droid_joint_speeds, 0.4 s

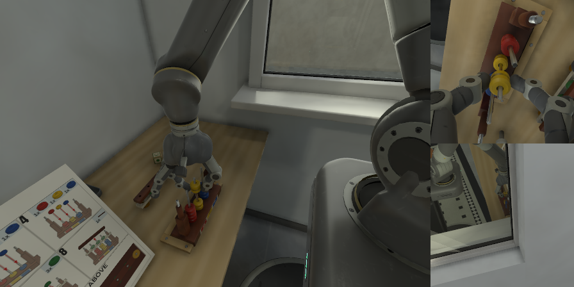R joints 57 32 53 134 -58 41 2, 432 -61 118, 0 0 -100, 94 35 0, 24, tips 0 -28 175, 30 100 174, 0 19 178, -30 100 173. Torso joints 720. Base. Camera 216 230 511, 36 -72 -59, -91 -42 -5

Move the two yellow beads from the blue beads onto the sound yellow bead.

[-0.28, 0.23, -0.34, -0.01, -0.36, -0.22, 0.41, 0.94, 0.000, 0.000, 0.000, 0.000, 0.000, 0.000, 0.000, 0.000, 0.000, 0.000, 0.000, 0.000, 0.004, 0.000, 0.000, 0.000]
